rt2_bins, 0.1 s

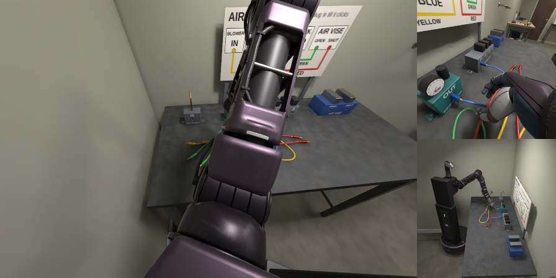R 97 -613 102, 33 -42 -85, -87 -47 -11, 29, tips 13 18 104, 20 60 105, 5 60 105, -8 34 55, -18 33 50. Base. Head -71 48. Camera 75 -78 531, 22 -63 -74, -95 -32 0

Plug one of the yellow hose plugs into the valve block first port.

0 128 128 128 128 128 128 161 128 128 128 128 128 128 128 128 128 128 128 128 128 128 128 127 128 129 128 128
